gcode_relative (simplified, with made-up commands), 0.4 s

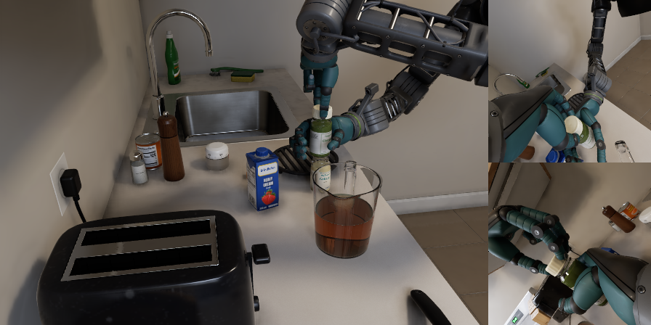R 637 209 174, 33 94 0, 94 -33 0, 38, tips 15 20 124, 21 73 125, 4 73 125, -12 73 122. L 617 168 233, 0 -1 -100, 18 98 -1, 31, tips 15 -23 124, 24 -69 126, 7 -70 125, -10 -43 56. Camera 841 946 525, -7 -89 -45, -99 10 -5

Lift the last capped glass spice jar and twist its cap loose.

T1 G91 G1 X0.0 Y0.0 Z0.0 A0.0 B0.0 C0.0 S26.4
T1 M100 (thumb) 0.1 4.7 0.0
T1 M100 (index) 0.0 -5.1 0.0
T1 M100 (middle) 0.0 -5.1 0.0
T1 M100 (ring) -0.8 -7.4 0.0
T2 G91 G1 X0.0 Y0.0 Z0.0 A0.0 B0.0 C0.0 S16.6
